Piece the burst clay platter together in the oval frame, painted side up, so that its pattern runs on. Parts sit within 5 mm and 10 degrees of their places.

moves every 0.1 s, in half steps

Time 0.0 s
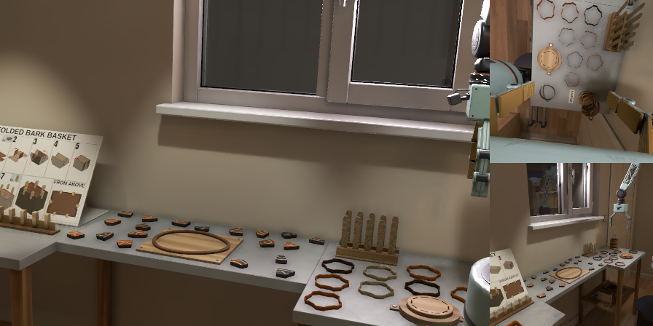C512 R637577581500600500531500595176e628390521

hold
B503500500
B511500500
B522500500
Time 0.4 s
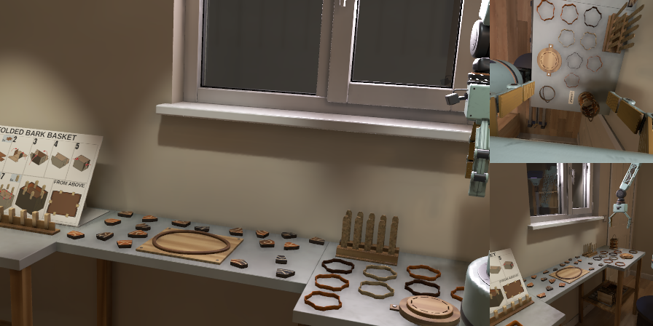C512 R634577581500600500531500595176e627390522

B534501500
B544501501
B552500501
B559500501
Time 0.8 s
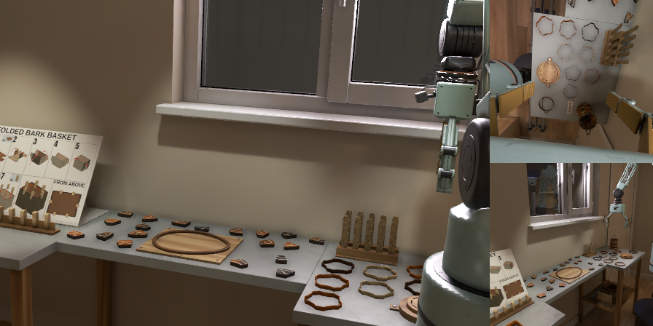C512 R616577587500600500531500595176e611390527

B563501500
B566501501
B566501501
B564501501
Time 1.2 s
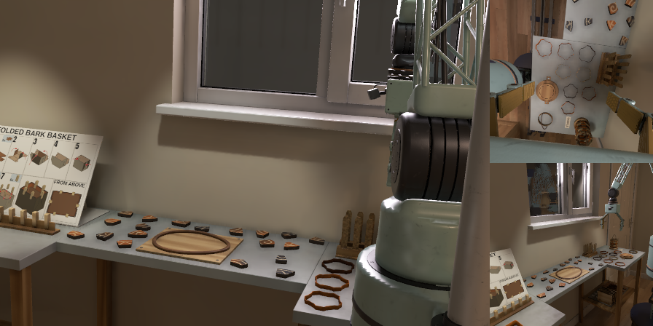C512 R593577594500600500531500595176e585390535

B560500500
B554500500
B546501501
B536500501
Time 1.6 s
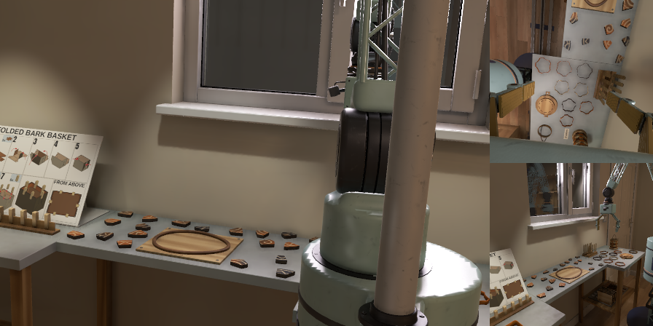C512 R571577601500600500531500595176e563390542

B526500500
B515500500
hold
hold
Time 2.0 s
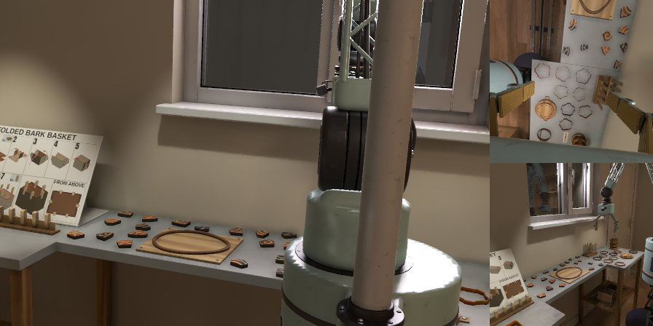C512 R564577603501600500531500595176e556390544

hold
hold
hold
R500502500
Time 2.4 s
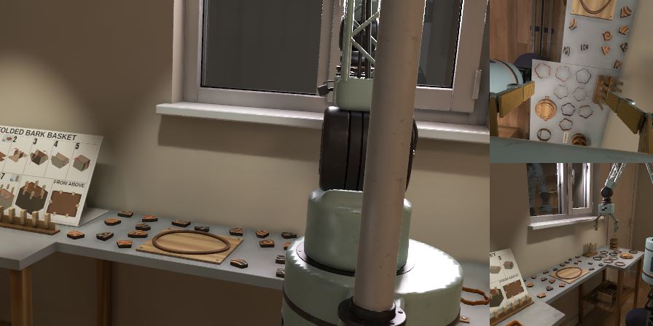C512 R565577603500600500531500595176e557390544

R500510500e500510500
R500522500e499522498
R500534500e499536498
R500544500e501542502
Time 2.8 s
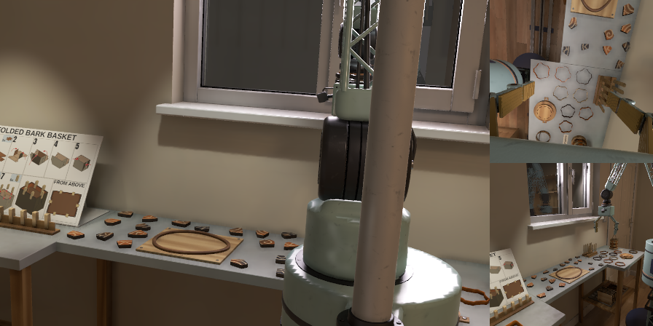C512 R564582603500600500531500595176e557394544

R500554500e501548511
R500550500e501546506
R500548500e499544503
R500544500e500544500
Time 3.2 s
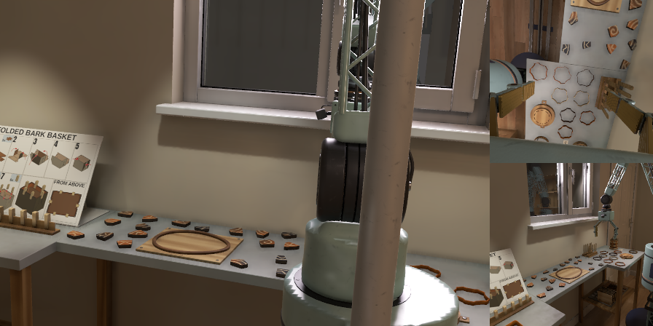C512 R564591603500600500531500595176e557404546

R500544500e500544500
R500540500e499542498
R500540500e499542498
R500544500e500542500
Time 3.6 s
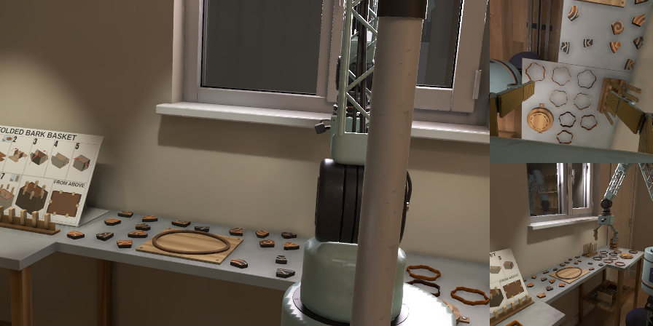C512 R564600603500600500531500595176e557413546

R500542500e499542498
R500542500e500544500
R500540500e499542498
R500544500e500542500
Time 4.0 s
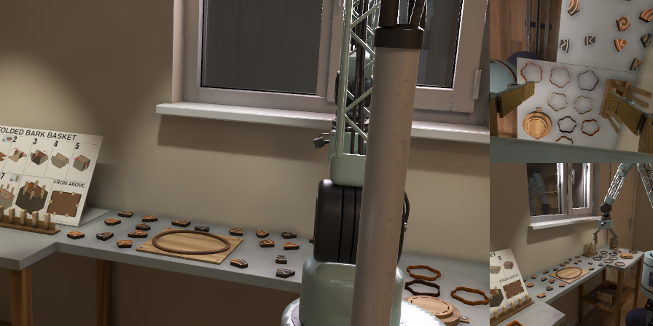C512 R564609603500600500531500595176e557422546

R500540500e499542498
R500540500e499542498
R500540500e498542496
R500534500e499540489
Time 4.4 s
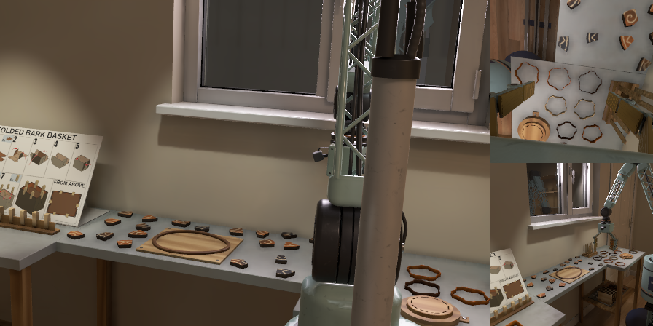C512 R564619603500600500531500595176e557430546

R500522500e498528487
hold
hold
hold
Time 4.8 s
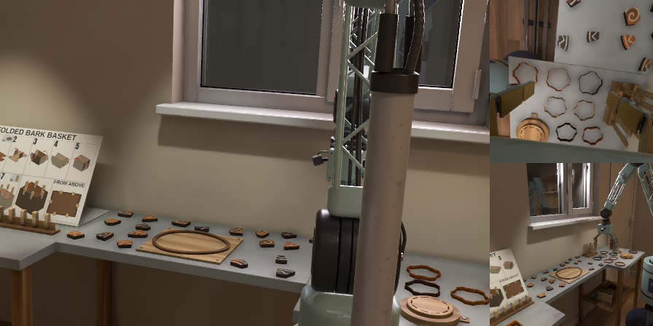C512 R564620603500600500531500595176e556434544

R500502500
hold
R496502502500500500460
R485506510500498500460
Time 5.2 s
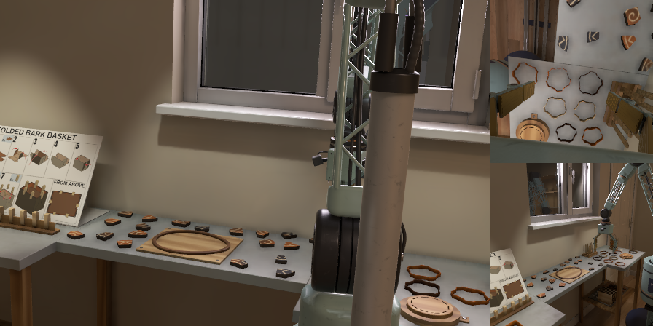C512 R564620603500600500531500595173e556434544

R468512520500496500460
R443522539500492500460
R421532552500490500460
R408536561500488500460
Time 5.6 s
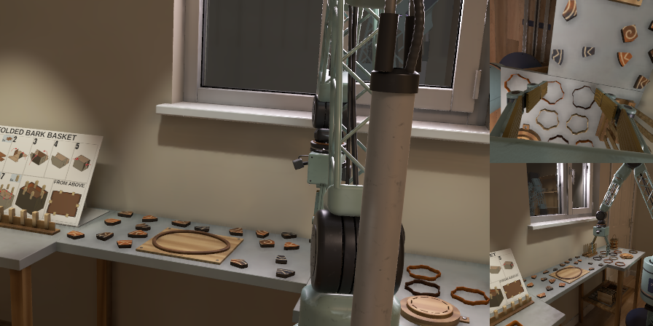C512 R554624610501600500526500597124e551437552

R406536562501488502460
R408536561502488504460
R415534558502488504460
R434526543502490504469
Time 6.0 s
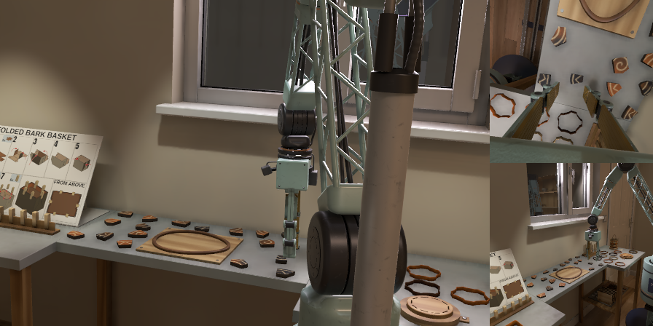C512 R533632624502600498517501599060e540444566

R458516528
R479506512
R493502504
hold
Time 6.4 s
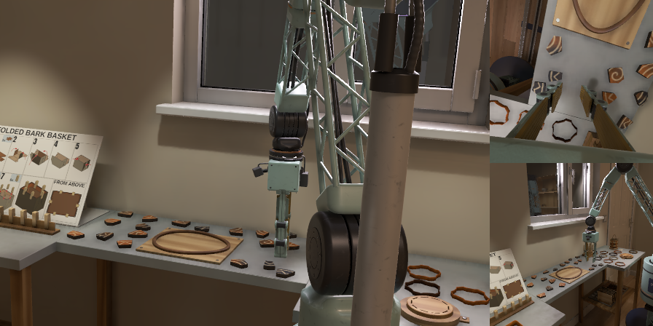C512 R529634627501600499516501599050e536447569

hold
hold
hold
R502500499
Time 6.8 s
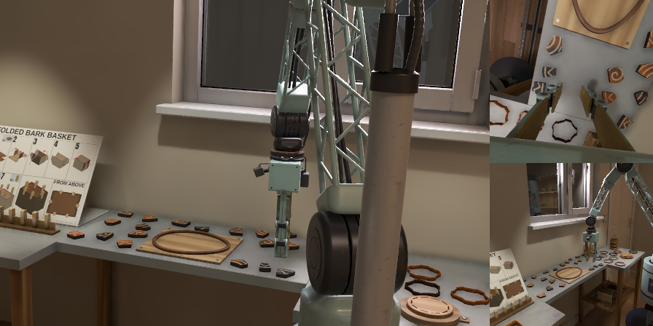C512 R529634626501600500516500599050e537447569

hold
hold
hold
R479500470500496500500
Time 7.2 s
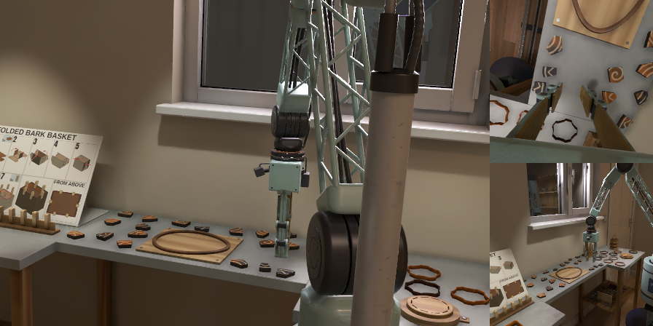C512 R529634626500600500516500599050e537446569

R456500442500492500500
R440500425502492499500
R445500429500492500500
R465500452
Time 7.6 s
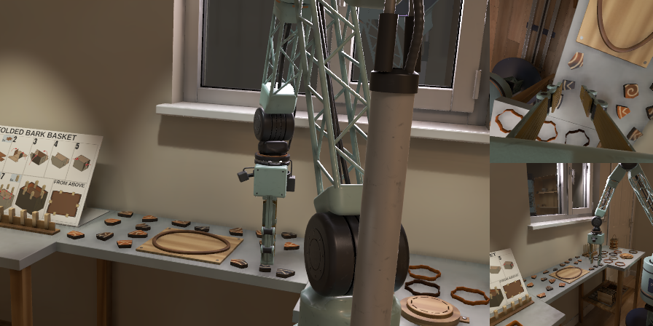C512 R519634613501600501511499599050e530443562

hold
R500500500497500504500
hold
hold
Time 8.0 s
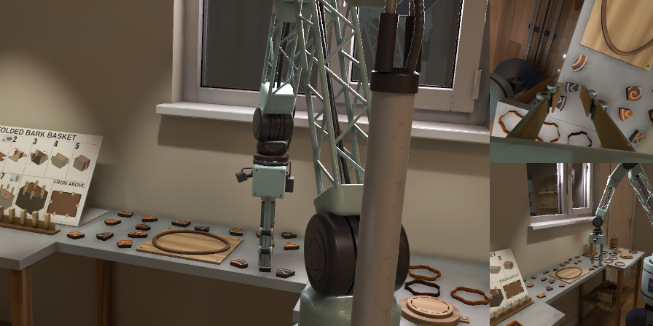C512 R518634611500600500510500600050e530443561

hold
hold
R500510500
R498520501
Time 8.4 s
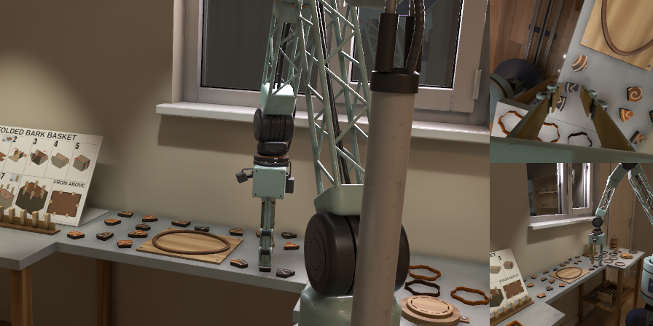C512 R518634611500600500510500600050e530443562

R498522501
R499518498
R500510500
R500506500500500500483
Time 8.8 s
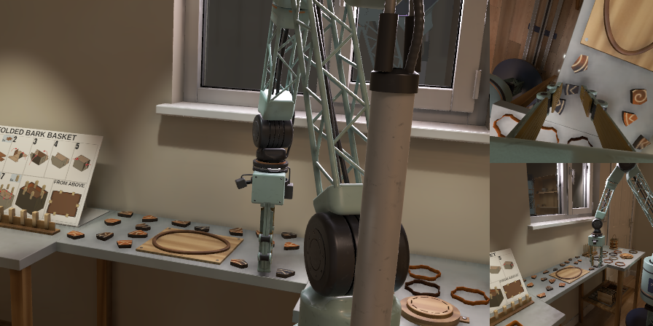C512 R518638611500600500510500600050e529445565

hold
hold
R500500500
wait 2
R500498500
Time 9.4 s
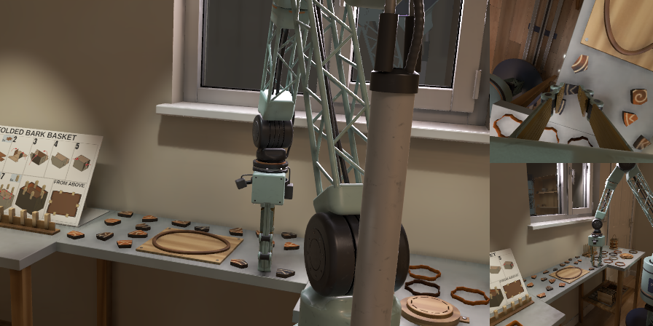C512 R518638611500600500510500600037e529445566

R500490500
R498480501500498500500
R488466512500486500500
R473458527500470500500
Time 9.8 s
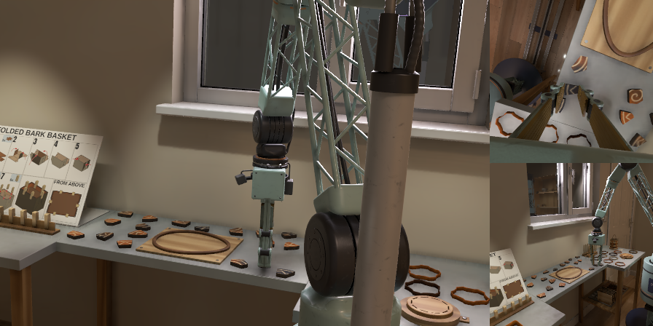C512 R517634612500600500506500600037e529443562

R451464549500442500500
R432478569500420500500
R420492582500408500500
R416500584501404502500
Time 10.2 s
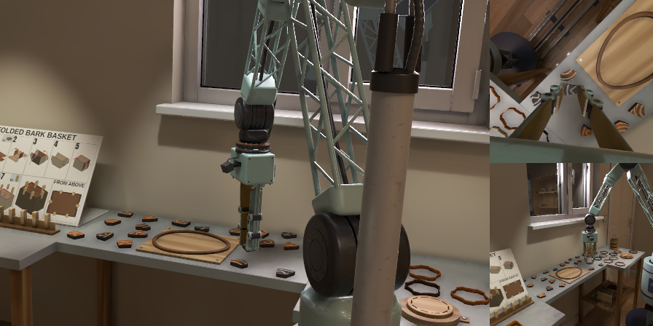C512 R505629625501600499456501590037e523445564

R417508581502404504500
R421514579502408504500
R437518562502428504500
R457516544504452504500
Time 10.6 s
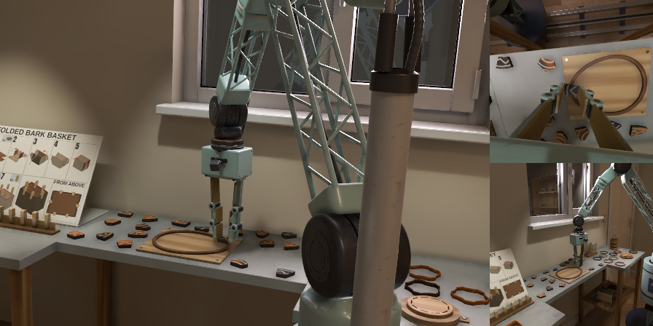C512 R489631640502600498412503547037e514453574

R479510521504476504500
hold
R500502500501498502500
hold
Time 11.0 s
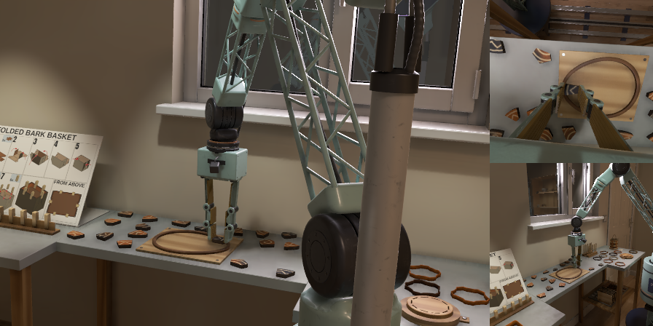C512 R486632643501600500407501537037e513455575

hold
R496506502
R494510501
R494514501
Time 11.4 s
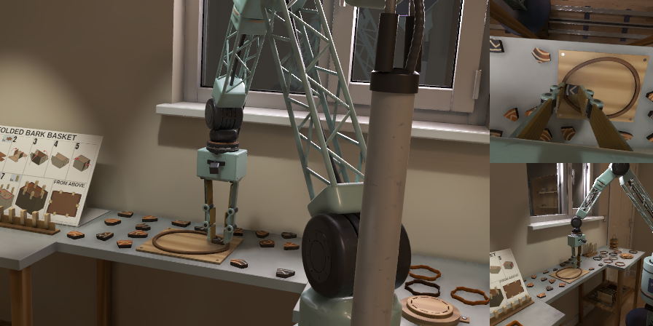C512 R486633643500600500407500537037e512455576

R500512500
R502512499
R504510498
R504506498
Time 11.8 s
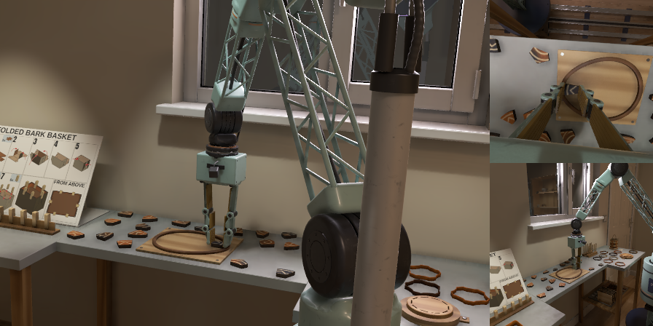C512 R486636643500600500407500537037e512457577

R502502499500500500510
R500500500500500500506
hold
hold
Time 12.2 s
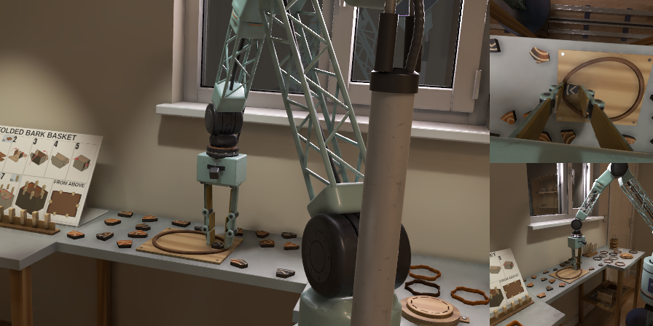C512 R486636643500600500407500537041e512457577

R500498500
R500492500
R503482501500500500512
R515470504503500501500
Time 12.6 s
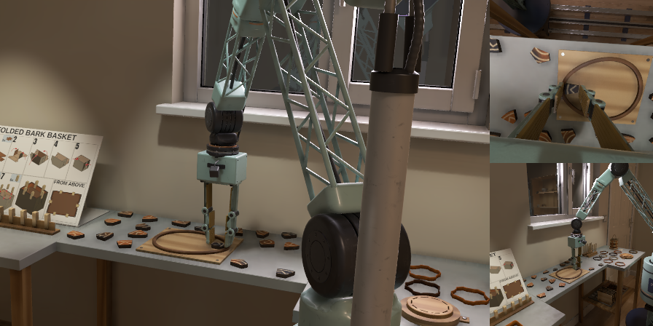C512 R486635643500600500407500537043e512456576

R536464509503498501500
R568468516504492500500
R592480524505490497500
R608492525505488497500
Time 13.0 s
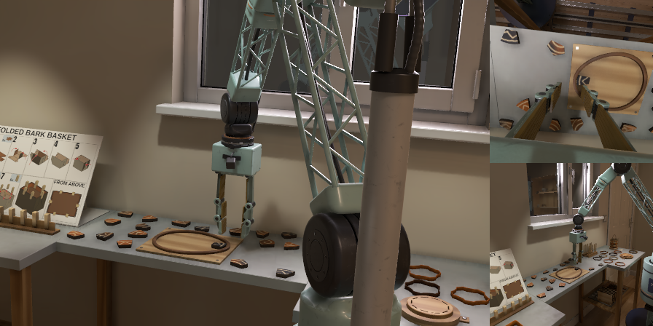C512 R499628646500600503406499533055e521451573

R612498527507488496500
R614504528507488496500
R611510526508488494500
R611518526508488494500
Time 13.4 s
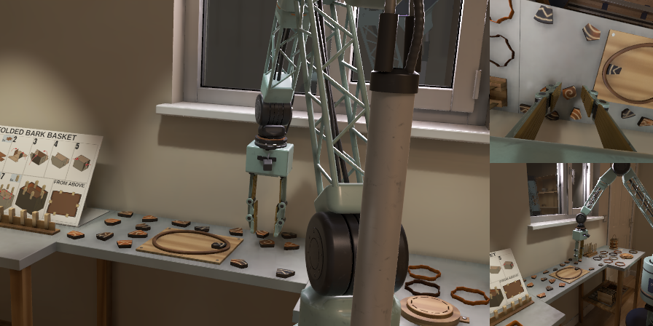C512 R519628651500600507403498525055e533450574

R604520525508490494500
R581520520506492495500
R551518513
R525512505
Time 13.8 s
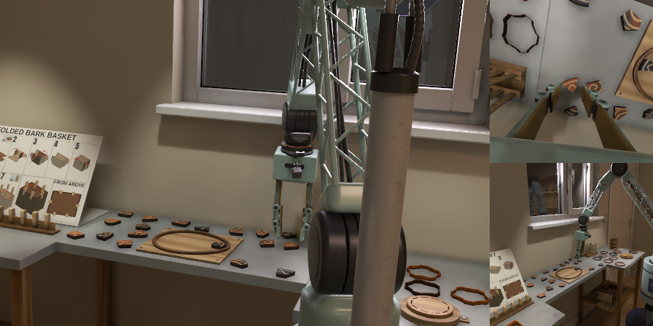C512 R538632655500599511402498518055e542452578

R508506503
hold
hold
R500510500
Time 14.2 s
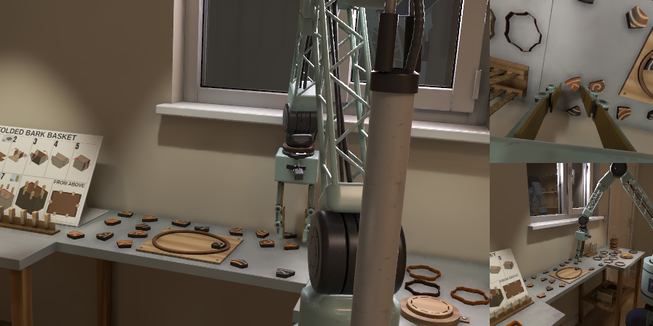C512 R539633656502599512402500518055e542452578

R498520501502500499500
R498524501
R500516500
R500510500
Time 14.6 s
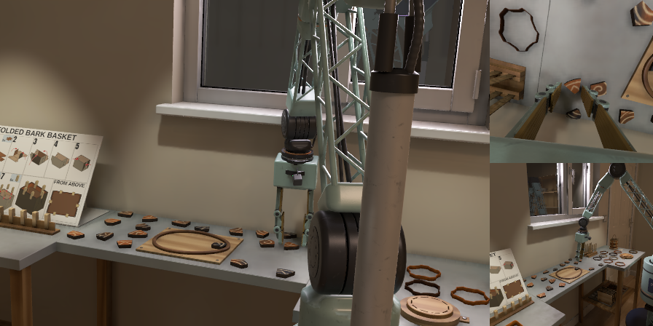C512 R539637656502599512402500518055e542454581

R500506500500500500483
hold
hold
hold
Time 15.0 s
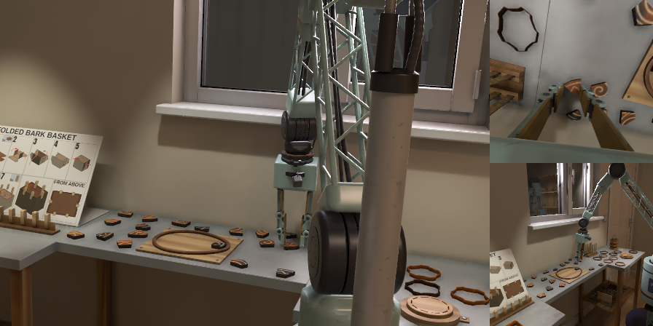C512 R539638656502599512402500518042e542455581

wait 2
R500498500
R500490500
R497478499
R481464498500508500500
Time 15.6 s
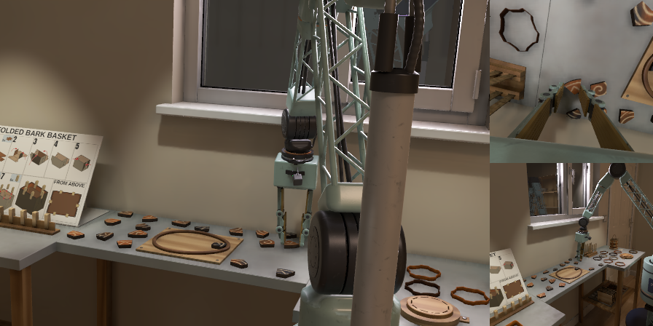C512 R539637656502599512402500518042e542454580

R458456496498520501500
R427462492496536502500
R403474488496548502500
R386484487496554502500
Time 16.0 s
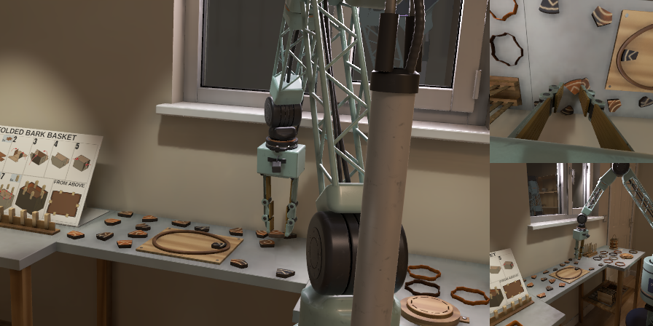C512 R529629654504599511407500536042e534450575

R381488485496558502500
R381492485496560504500
R378494484498560505500
R377498485498560505500
